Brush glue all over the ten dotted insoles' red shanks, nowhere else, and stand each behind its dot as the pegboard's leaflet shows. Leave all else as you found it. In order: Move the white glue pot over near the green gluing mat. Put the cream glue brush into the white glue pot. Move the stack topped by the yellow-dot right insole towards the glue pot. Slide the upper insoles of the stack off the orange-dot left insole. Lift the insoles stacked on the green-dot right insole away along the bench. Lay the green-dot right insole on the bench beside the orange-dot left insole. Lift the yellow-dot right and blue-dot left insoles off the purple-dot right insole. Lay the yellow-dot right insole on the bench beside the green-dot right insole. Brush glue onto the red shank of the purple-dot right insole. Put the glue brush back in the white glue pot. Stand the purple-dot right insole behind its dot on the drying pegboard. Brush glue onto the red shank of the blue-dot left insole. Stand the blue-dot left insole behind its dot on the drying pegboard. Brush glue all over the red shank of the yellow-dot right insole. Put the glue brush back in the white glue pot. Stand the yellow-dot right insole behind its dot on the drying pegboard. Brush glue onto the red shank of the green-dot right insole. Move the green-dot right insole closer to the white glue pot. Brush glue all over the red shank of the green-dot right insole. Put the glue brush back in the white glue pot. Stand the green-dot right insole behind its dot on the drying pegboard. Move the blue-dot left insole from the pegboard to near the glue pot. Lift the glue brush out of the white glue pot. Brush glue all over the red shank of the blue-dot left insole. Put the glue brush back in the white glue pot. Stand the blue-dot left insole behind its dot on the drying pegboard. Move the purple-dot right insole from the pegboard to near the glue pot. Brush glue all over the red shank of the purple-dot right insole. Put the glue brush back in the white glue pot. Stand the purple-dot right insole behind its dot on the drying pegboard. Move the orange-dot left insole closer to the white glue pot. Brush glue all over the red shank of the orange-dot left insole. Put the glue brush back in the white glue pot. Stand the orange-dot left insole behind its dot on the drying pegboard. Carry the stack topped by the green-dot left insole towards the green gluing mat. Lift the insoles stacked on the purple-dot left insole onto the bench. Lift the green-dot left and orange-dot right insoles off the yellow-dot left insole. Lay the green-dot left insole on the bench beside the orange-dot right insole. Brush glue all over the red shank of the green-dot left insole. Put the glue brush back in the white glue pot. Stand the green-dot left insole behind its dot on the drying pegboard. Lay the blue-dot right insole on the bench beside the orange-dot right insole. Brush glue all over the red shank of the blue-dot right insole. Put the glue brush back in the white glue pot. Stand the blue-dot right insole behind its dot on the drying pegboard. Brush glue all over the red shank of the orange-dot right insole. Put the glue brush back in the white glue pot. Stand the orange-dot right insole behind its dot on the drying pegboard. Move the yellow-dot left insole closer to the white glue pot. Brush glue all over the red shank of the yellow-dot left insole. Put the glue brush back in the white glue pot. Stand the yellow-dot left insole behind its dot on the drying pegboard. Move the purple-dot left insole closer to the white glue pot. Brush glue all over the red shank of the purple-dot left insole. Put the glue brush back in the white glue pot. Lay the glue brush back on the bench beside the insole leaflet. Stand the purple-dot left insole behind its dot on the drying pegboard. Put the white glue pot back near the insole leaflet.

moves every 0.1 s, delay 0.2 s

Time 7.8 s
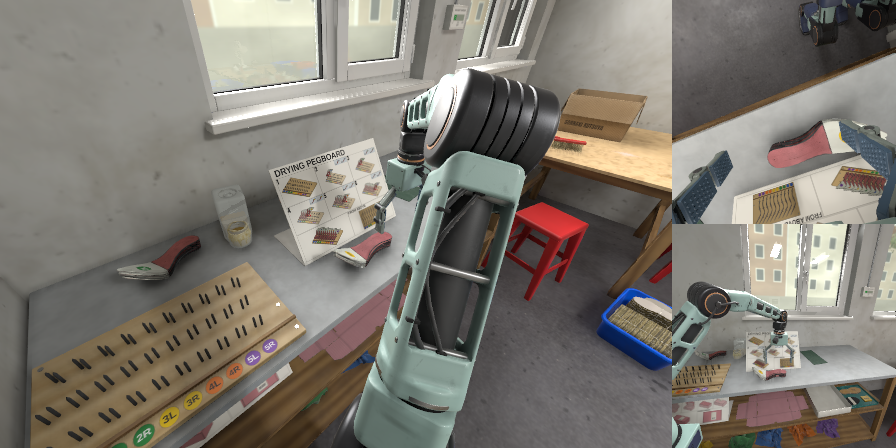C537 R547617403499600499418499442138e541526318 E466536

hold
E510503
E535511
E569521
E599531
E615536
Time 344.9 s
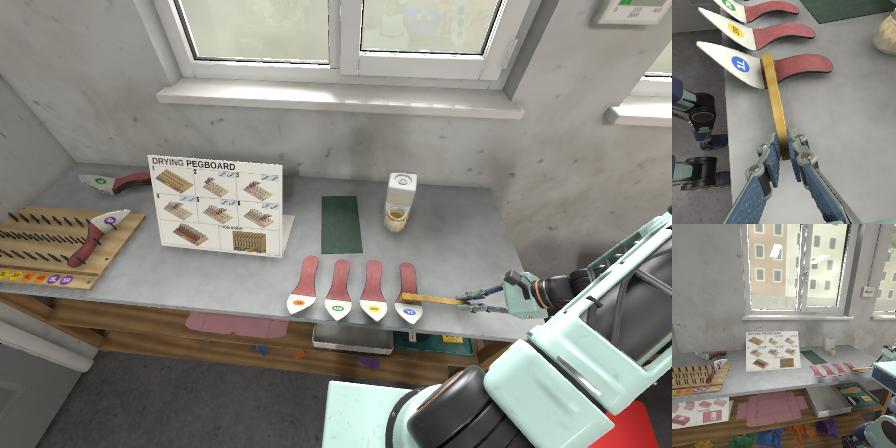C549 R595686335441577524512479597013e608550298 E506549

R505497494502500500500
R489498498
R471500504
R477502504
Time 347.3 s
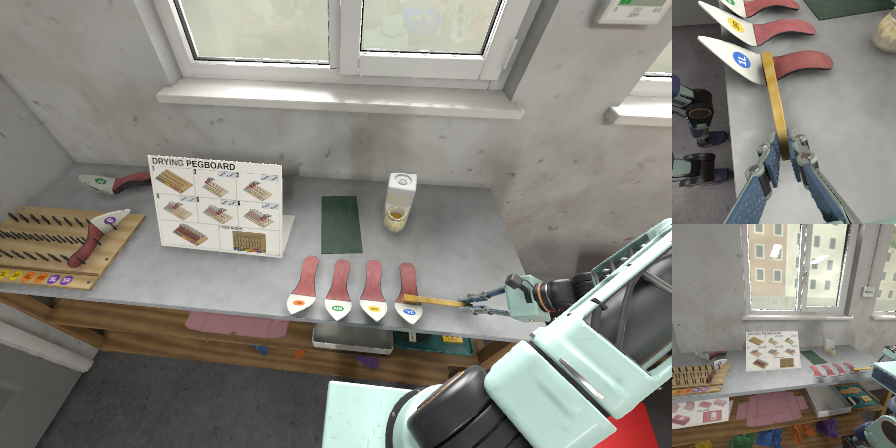C549 R597686333444578526512476596013e609549296 E506549

R481497503
R464498505
R461500506
R477502504
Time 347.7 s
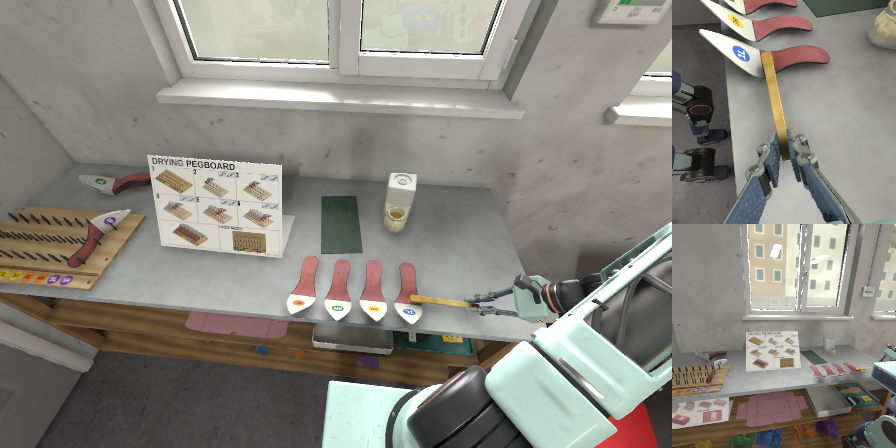C549 R600685333443578526512476596013e609549296 E506549

R498502500500500500500
R512501498500500500500
R518500497
R520500497500500499500
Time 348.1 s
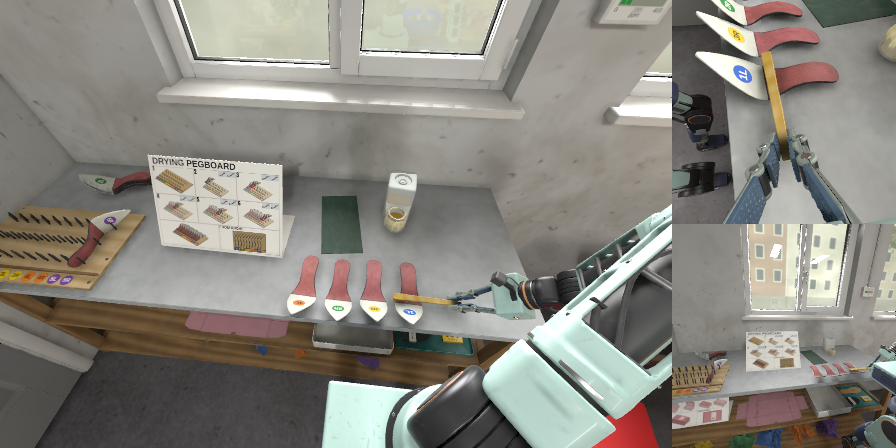C549 R588685335444579526512477596013e607547297 E506549

R520500497
R523500496
R522500497
R504499500
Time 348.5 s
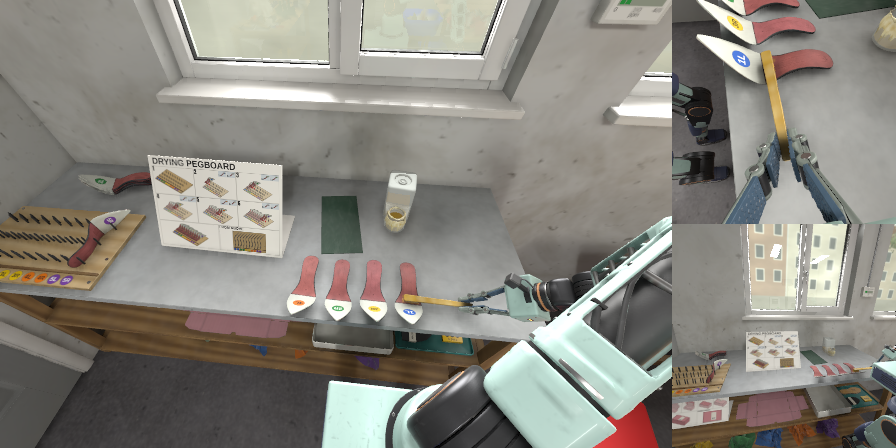C549 R597685334445579526512476596013e608548296 E506549

R481497503
R465498505e487488507
R461500506e488490508
R476502504499500500500
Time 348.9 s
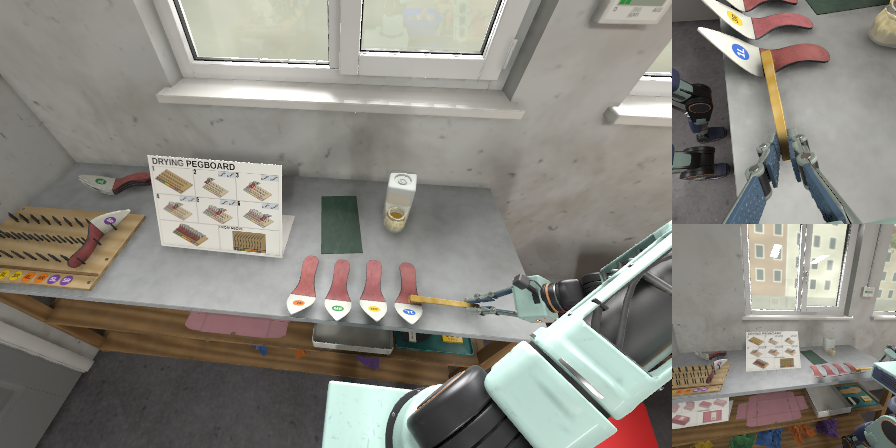C549 R598685333445579526512476596013e608548296 E506549

R498502500
R513501498500500500500
R519500497
R519500497
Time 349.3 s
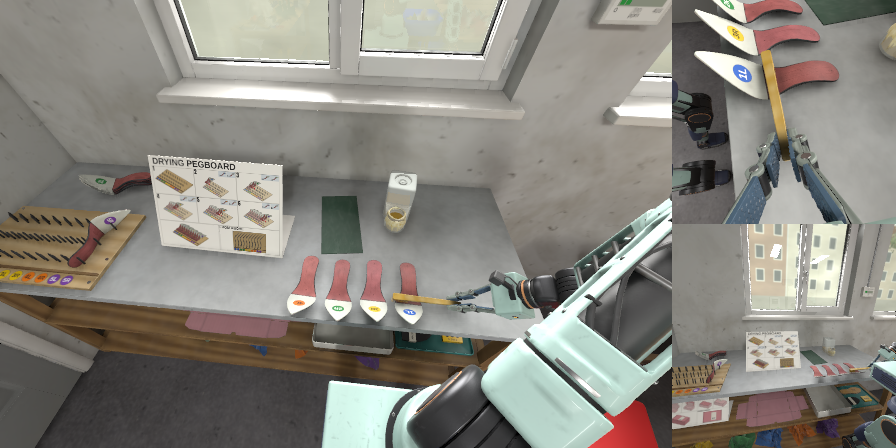C549 R588685335445580525511477597013e605546299 E506549

R520500497500501499500
R522500496
R522500496500500499500
R504499500
